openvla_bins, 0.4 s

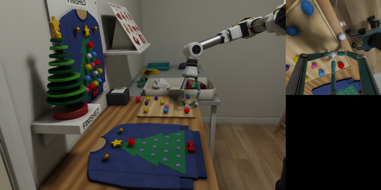R 239 46 1135, -11 99 12, 35 16 -92, 31, tips 0 -22 199, 19 11 199, -19 11 199. Base. Camera 1281, -6 -94 -32

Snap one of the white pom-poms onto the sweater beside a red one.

128 131 129 128 128 128 27 128 131 129 128 128 129 128 127 129 128 128 128
